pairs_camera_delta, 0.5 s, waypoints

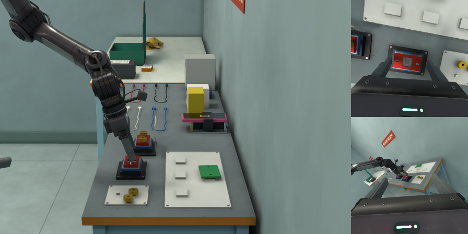R -378 54 1186, 72 -13 68, 60 62 -51, 110. L -128 100 1686, 33 90 29, 8 28 -96, 88. Base. Camera 651, 0 -96 -29

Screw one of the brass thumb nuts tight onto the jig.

R: position x=+0 y=+0 z=+0 | L: position x=+6 y=+19 z=-59 rotation rx=-7.5 ry=-43.3 rz=-8.7 grip=-16 | base forward=+0 left=+0 turn_left=+0.0
